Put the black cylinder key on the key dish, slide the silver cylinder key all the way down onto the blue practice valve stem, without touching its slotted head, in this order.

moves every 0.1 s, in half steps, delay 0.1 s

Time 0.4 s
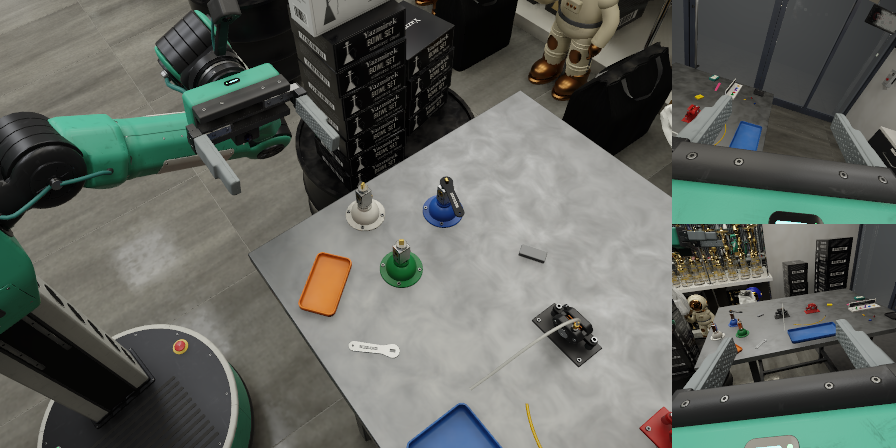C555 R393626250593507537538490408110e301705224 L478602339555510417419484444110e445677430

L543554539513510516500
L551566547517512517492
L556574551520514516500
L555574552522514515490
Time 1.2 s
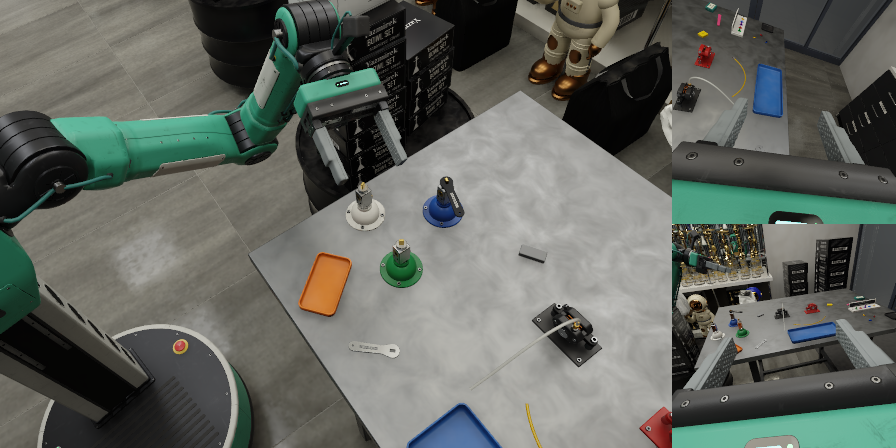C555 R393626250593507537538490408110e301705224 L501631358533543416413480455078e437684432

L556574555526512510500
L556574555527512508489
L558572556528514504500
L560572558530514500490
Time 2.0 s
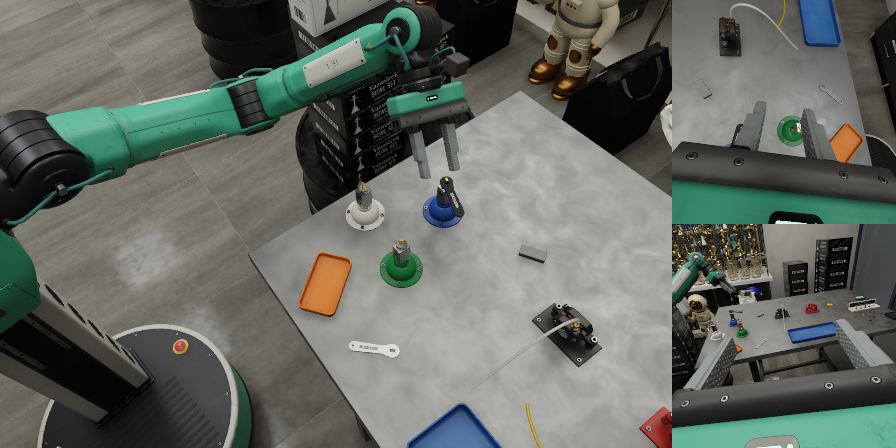C555 R393626250593507537538490408110e301705224 L527663382515574435406491468039e441670439

L550564550525512494500
L539552540519510494500
L526538527512506496500
L512522513508502496500
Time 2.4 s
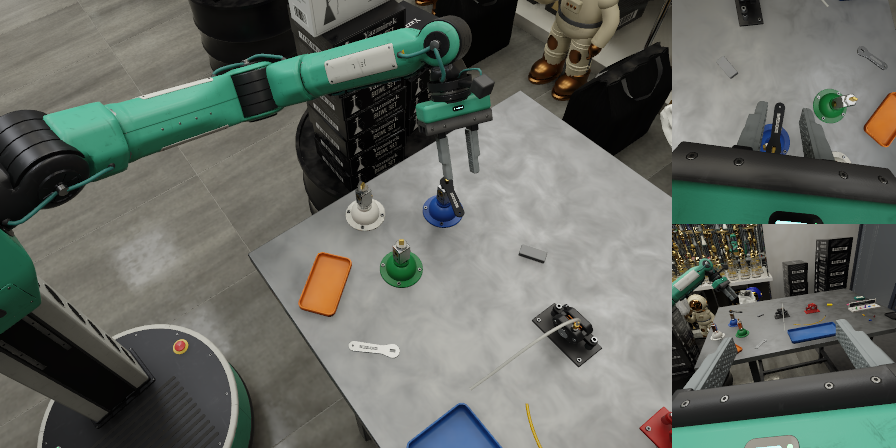C555 R393626250593507537538490408110e301705224 L537676392512583445403498476036e444662440

L502508505
L499502502
hold
hold
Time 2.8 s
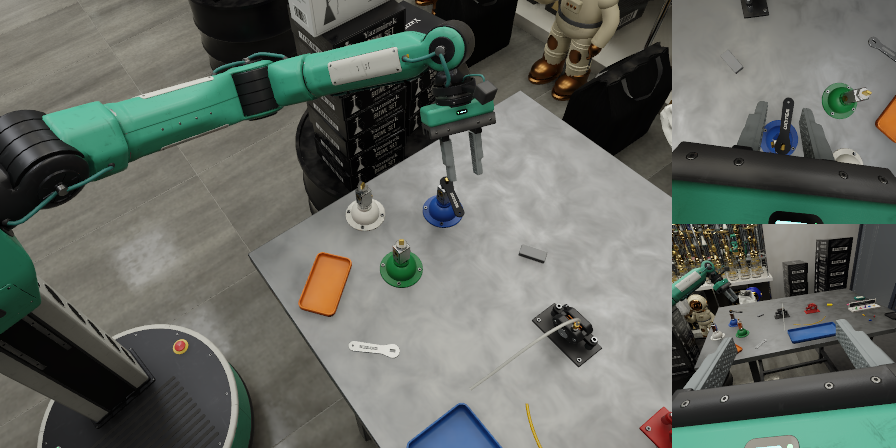C555 R393626250593507537538490408110e301705224 L538679393513584447403500477036e445661440

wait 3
L494494500
L492494499
hold
hold
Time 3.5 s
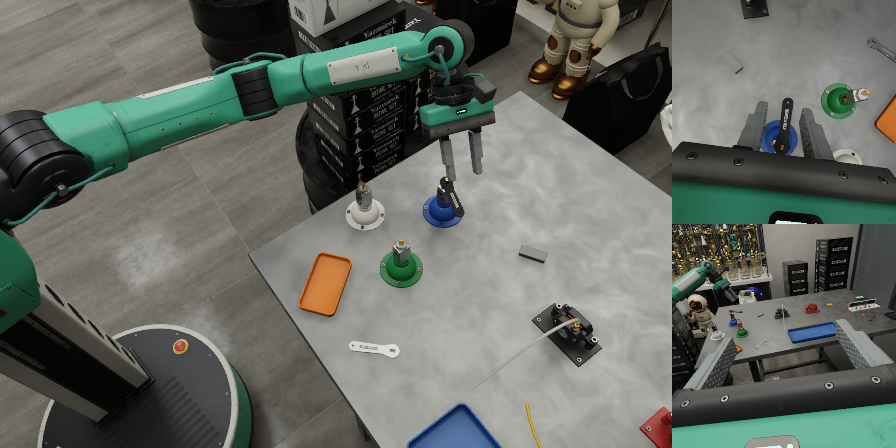C555 R393626250593507537538490408110e301705224 L538678393513584447403500476036e445662440

L498496499
hold
L496502500
L494510500500500500497
L494522500
L492532499
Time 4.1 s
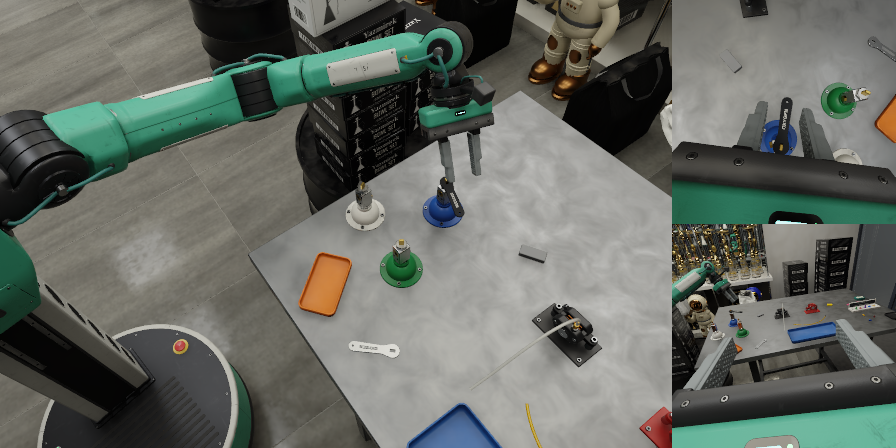C555 R393626250593507537538490408110e301705224 L537680392513584447403500476033e444663440

L490544498
L488550498502500501497
L490546498
L492538499
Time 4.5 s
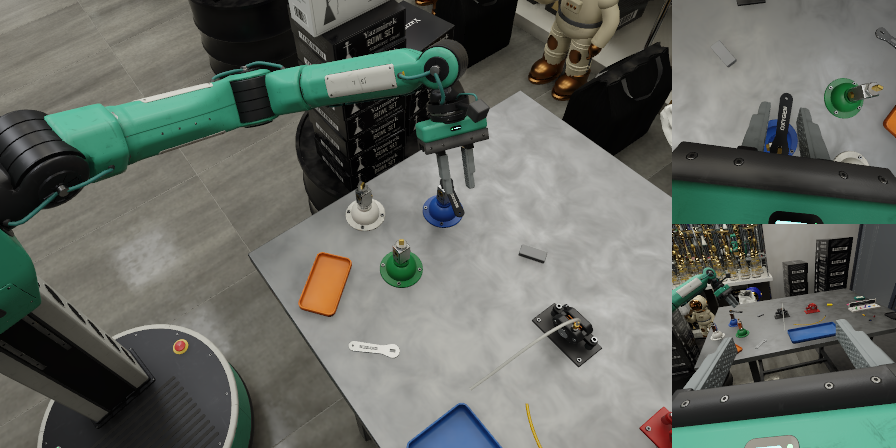C555 R393626250593507537538490408110e301705224 L536689392512584448403500476030e442667440

L494524500
L496516500
L496508500
hold
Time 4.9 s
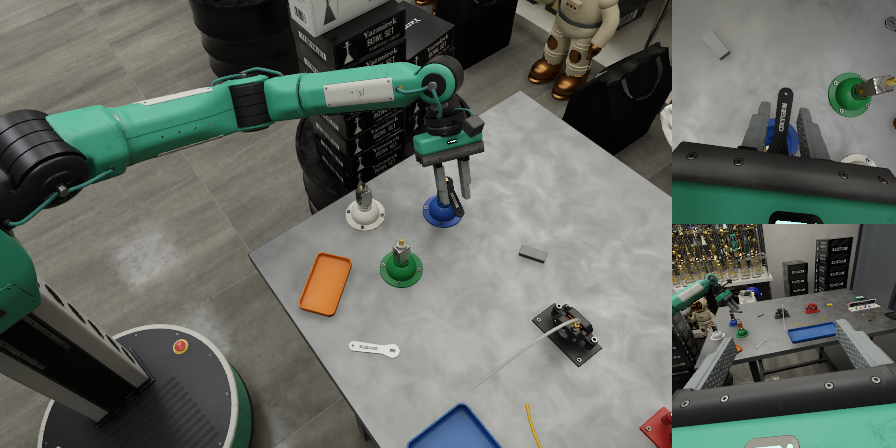C555 R393626250593507537538490408110e301705224 L535695392512584448403500477030e440669440

L498498499
L498498499501500498470
hold
hold
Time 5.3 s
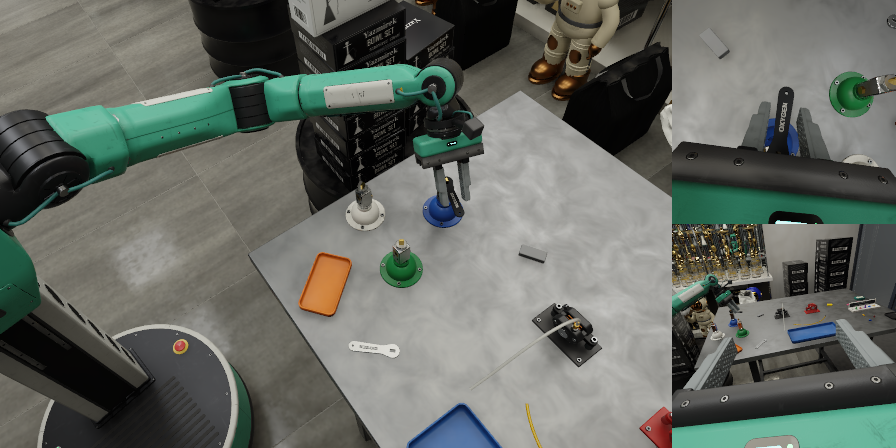C555 R393626250593507537538490408110e301705224 L536696392513585448403500477022e440670440

hold
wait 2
L497494501496500499500
L497490501488500498500
L496486500484500496500
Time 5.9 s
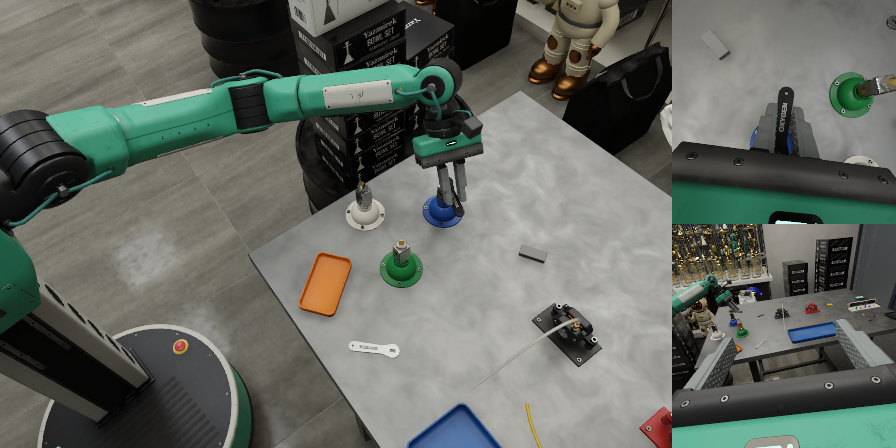C555 R393626250593507537538490408110e301705224 L536695392513582445403500476016e439671440

L496484499
L496484499496500499500
L498482499
L498480499
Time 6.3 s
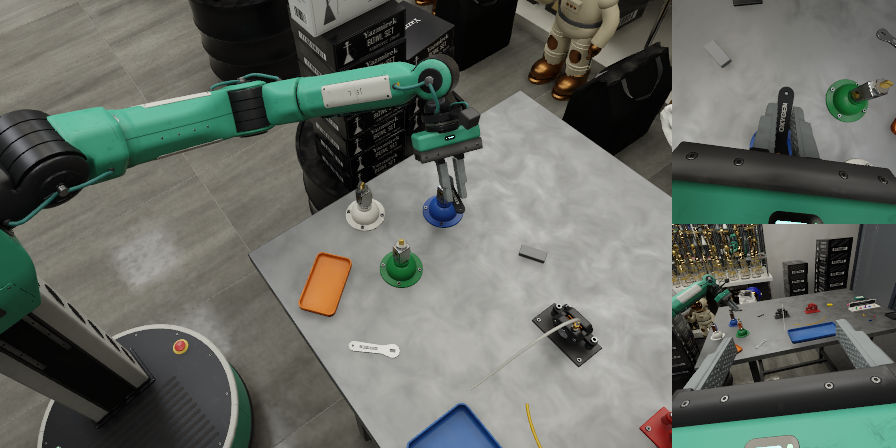C555 R393626250593507537538490408110e301705224 L535693392514579441403500476016e439672440

L498476499
L496478500
hold
hold
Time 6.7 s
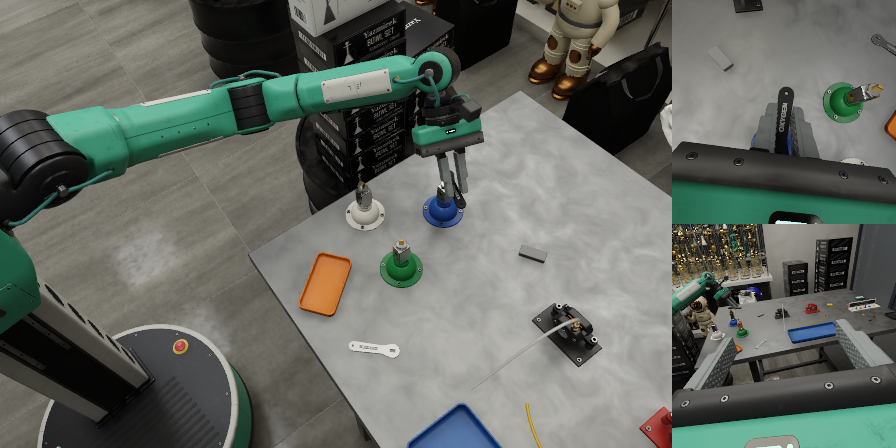C555 R393626250593507537538490408110e301705224 L535689392514579441403500476016e439671440

hold
L489488496
L480478491500502500500
L464466482500504500500
L448456474500506500500
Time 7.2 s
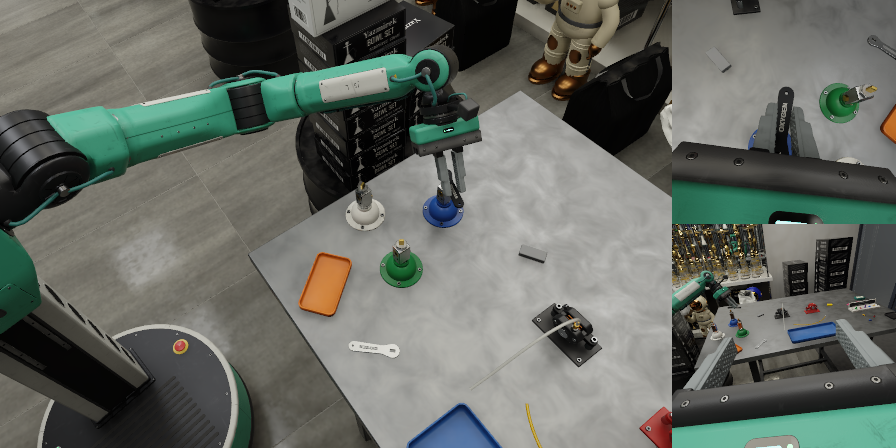C555 R393626250593507537538490408110e301705224 L534688391514579441403500477016e439671441

L430458465498508499500
L419468459498510499500
L408488453497510501500
L405506452499510502500
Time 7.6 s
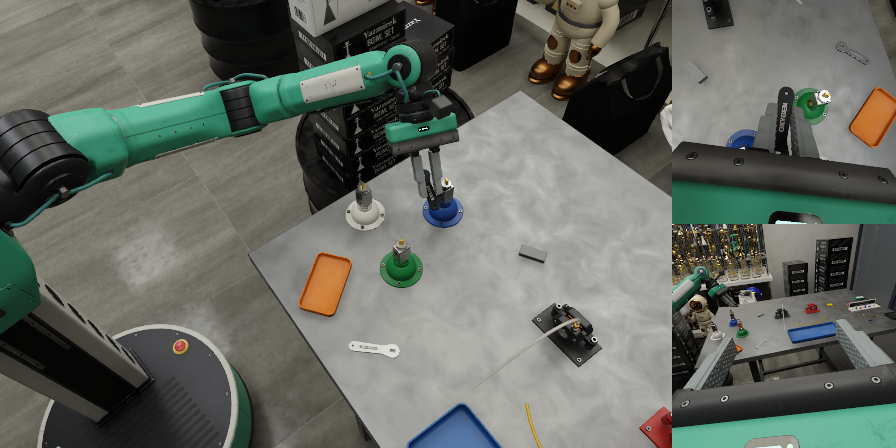C555 R393626250593507537538490408110e301705224 L521680384512579440402501482016e433675442

L401520451497510501500
L399528450498510499500
L405532452497510501500
L407538453499510502500
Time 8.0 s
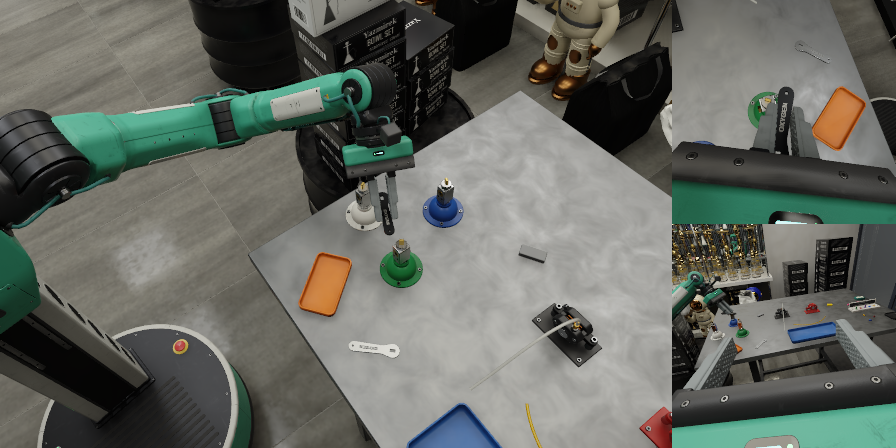C555 R393626250593507537538490408110e301705224 L498684373507579439401501489016e420686443

L414550455497510501500
L425562462498508499500e438544488
L433574467498508499500
L442580472500508500500
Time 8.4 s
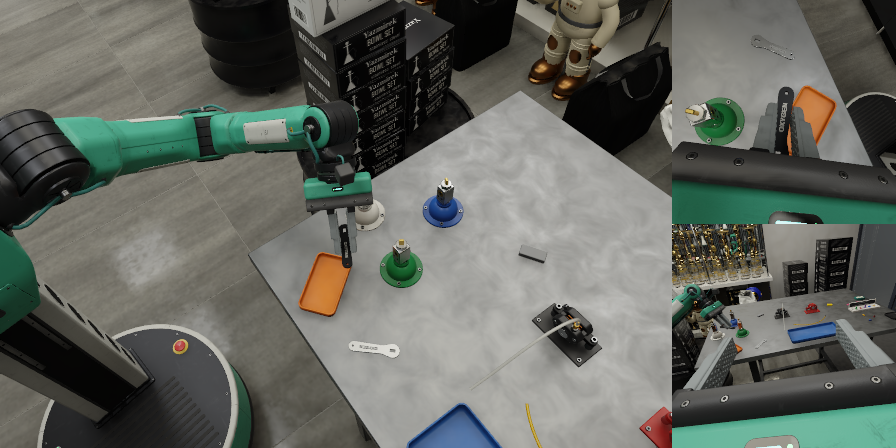C555 R393626250593507537538490408110e301705224 L483694365504578438400500495016e410693442

L454574479500508500500
L467560486500506500500
L479538492
L489520496500502500500
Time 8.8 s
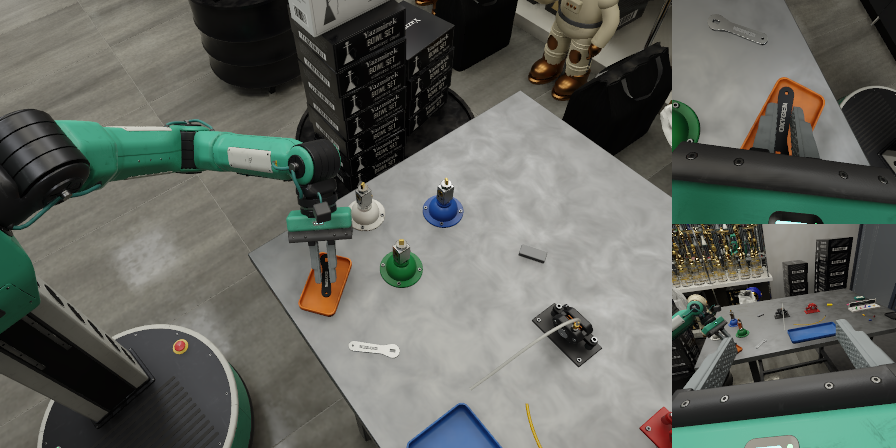C555 R393626250593507537538490408110e301705224 L473711360500578437400500500016e398699440

L494508498
hold
hold
hold
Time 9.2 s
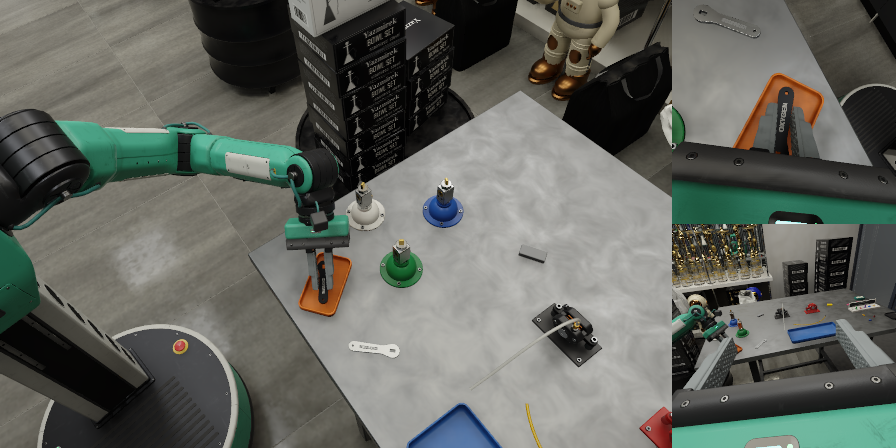C555 R393626250593507537538490408110e301705224 L472713360500578437400500501016e397699440

hold
hold
hold
L499498502
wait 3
L498500499
L498502499
L500506500
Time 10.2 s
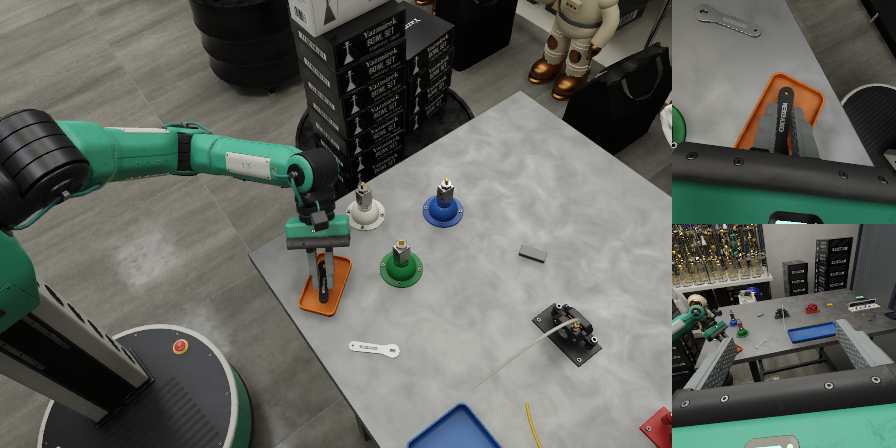C555 R393626250593507537538490408110e301705224 L473713360500578437400500501016e397699440

L502508501
L501508503
L499506502
L498506499
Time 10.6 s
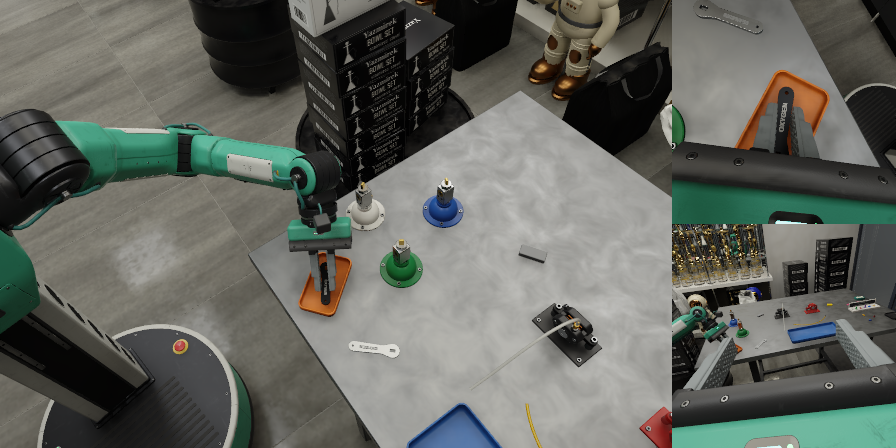C555 R393626250593507537538490408110e301705224 L473715360500578437400500501016e397699440

L496504499
L496504499
L497504501
L497498501
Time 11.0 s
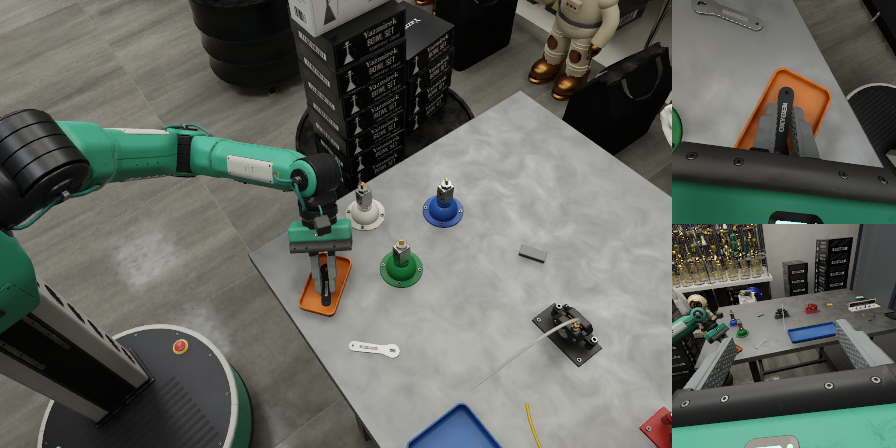C555 R393626250593507537538490408110e301705224 L473716360500578437400500501016e396700440

hold
hold
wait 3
L498496499
L498496499500500500512
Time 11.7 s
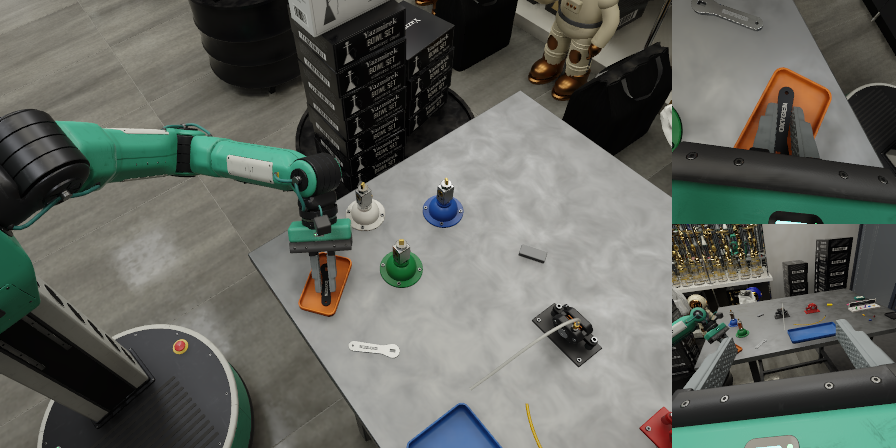C555 R393626250593507537538490408110e301705224 L473716360500578437400500501016e397700440

hold
hold
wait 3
L497492501
L498484499500498500500
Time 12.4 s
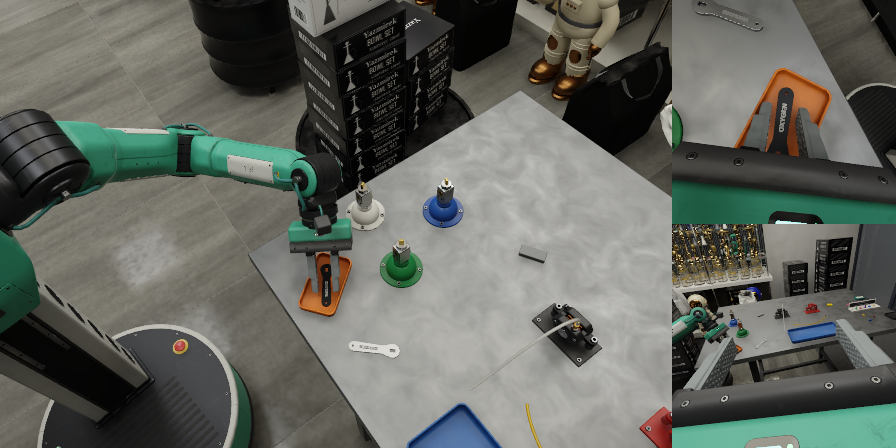C555 R393626250593507537538490408110e301705224 L473716360499578437400500501028e397700440

L501474496500492500500
L505468491500486500500
L510466485500478500500
L514468480502472501500
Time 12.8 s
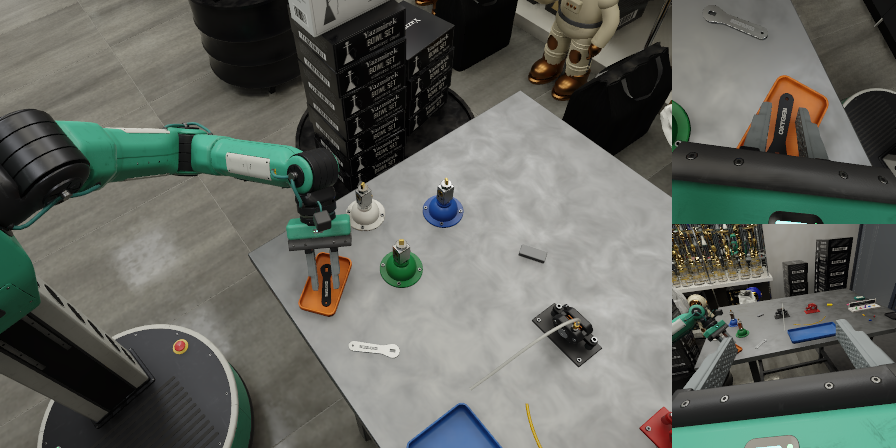C555 R393626250593507537538490408110e301705224 L474712359503578437400500495028e398699440

L515472478502466501500
L517478477503462499500
L519486473503462499500
L519492471502462501503
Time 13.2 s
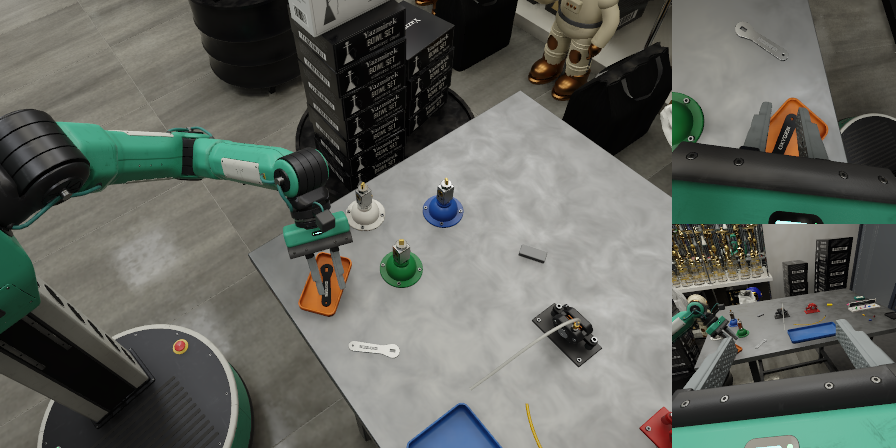C555 R393626250593507537538490408110e301705224 L478706355517579441404500472028e400701437

L521498472502462501500e515524465
L521502472502462501500
L520504469502462501500
L519504471502462501500
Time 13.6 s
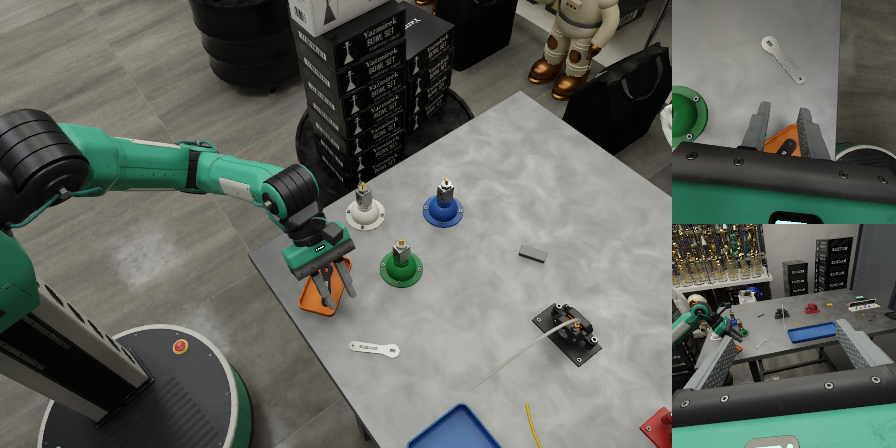C555 R393626250593507537538490408110e301705224 L483706348534580451418500443031e405706429

L519504471502460501500
L519504471502460501503
L519504473499462502500
L519504473499462502500
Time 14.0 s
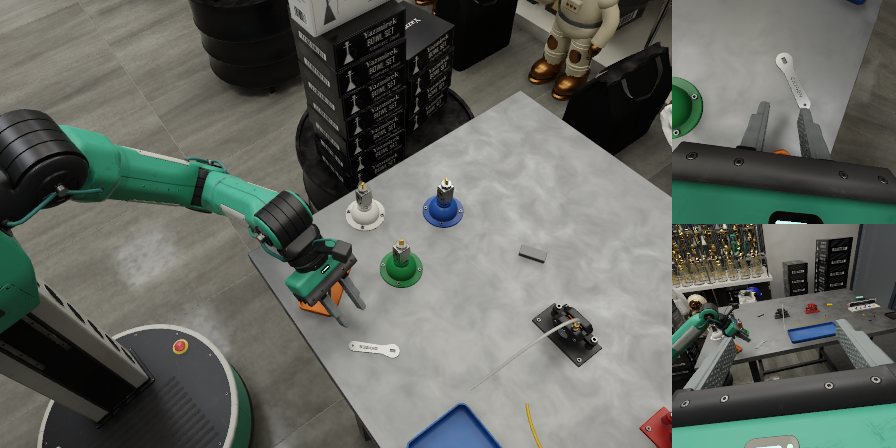C555 R393626250593507537538490408110e301705224 L488708341545581464437500422034e409711418

L519506473501462503500
L518508475501462503500e542500467
L517512477501464503500e550488486
L515514478502464501500e550482491
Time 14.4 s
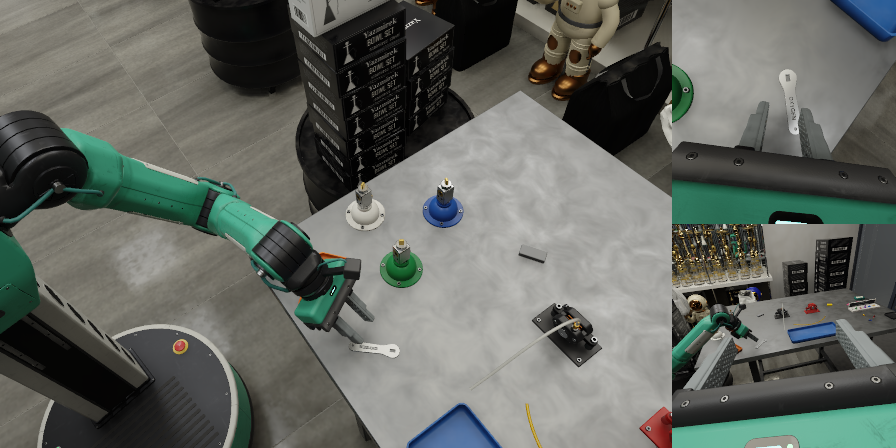C555 R392626249593507537538490408110e301705224 L492710335552582478461500408034e417712411

L512516479501468503500e553474500
L508512484499476502500e554464516
L505510493500486500500e541470517
L501508496500494500500e522482510
